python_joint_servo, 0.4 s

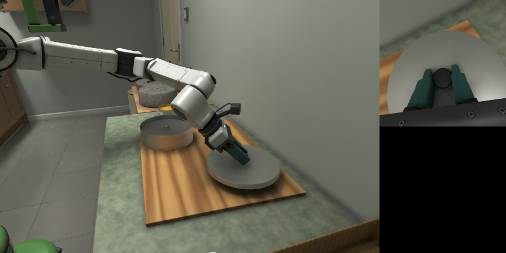R joints -32 78 95 89 -42 -55 124, 968 -161 74, 68 -18 -71, -26 -97 -1, 31. Torso joints 387. Base. Camera 708 -684 429, 18 89 -41, 98 -20 -2
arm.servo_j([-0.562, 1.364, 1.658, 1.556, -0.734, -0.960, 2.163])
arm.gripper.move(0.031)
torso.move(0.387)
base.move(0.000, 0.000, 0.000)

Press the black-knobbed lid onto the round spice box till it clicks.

arm.servo_j([-0.782, 1.436, 1.656, 1.807, -0.792, -1.003, 2.167])
arm.gripper.move(0.020)
